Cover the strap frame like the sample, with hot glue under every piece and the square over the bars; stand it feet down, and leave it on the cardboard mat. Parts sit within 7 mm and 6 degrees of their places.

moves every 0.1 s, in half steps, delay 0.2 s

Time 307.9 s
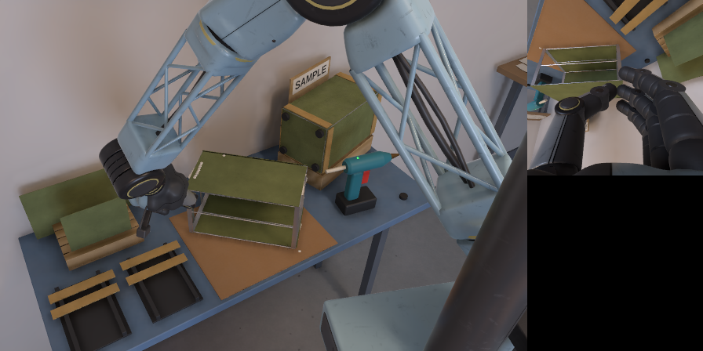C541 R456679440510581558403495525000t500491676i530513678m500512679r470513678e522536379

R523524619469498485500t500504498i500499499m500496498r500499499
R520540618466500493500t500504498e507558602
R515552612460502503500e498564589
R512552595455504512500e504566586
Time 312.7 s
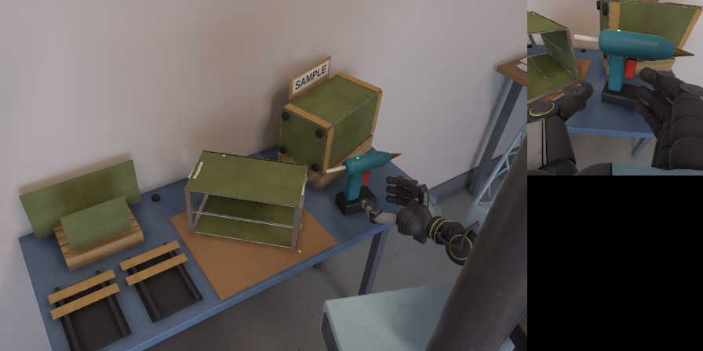C541 R583717480449522583585498553069t500453676i530545678m500545678r470545678e654593444

R493514503512518508500
R497506499
R499500498501502502500
hold
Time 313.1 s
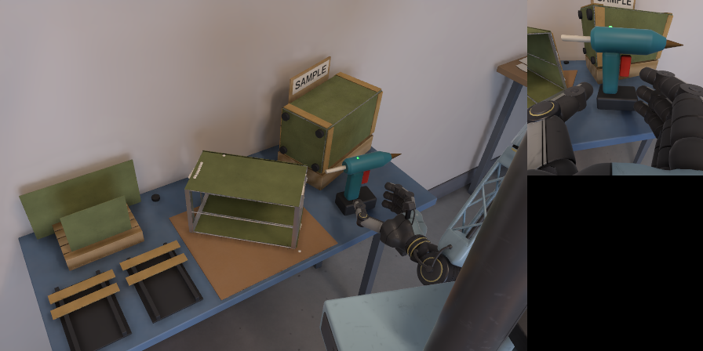C541 R581721481465509593594499535069t500453676i530545678m500545678r470545678e657616449

R497498503
R490500526
R482504552500502500500
R478506567
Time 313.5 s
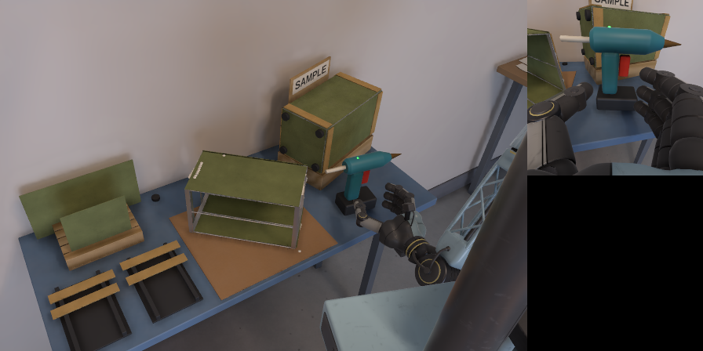C541 R580721482465509593594500535069t500453676i530545678m500545678r470545678e656616449

R475506566e479494512
R479506556e486494508
R484504542
R490502526
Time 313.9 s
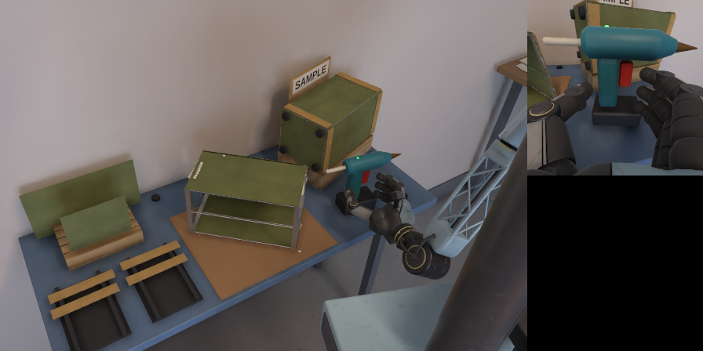C541 R575722496466508594594500534069t500453676i530545678m500545678r470545678e652615452

R493500514
hold
hold
R500500500t500501500i500498500m500499500r500498500
